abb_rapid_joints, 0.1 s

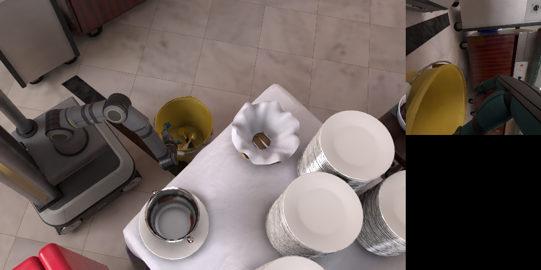R joints 30 59 -28 93 82 89 162, 440 -211 329, 66 13 -74, 3 98 19, 79, tips 13 -6 104, 18 85 106, 4 85 105. Torso joints 49. Camera 71 -804 1949, 27 29 -92, 79 -62 3
MoveAbsJ [29.7,58.7,-28.4,92.8,82.1,89.3,162.1], vmax, fine, tool0;
g_MoveTo 78.8;
Set_thumb [12.9,-6.4,104.5];
Set_index [17.9,84.9,105.6];
Set_middle [3.6,85.2,105.4];
Set_torso [49.4];

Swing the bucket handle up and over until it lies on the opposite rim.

MoveAbsJ [36.8,61.7,-25.6,93.4,85.3,95.9,162.5], vmax, fine, tool0;
g_MoveTo 78.6;
Set_thumb [12.9,-6.6,104.8];
Set_middle [3.6,84.8,105.3];
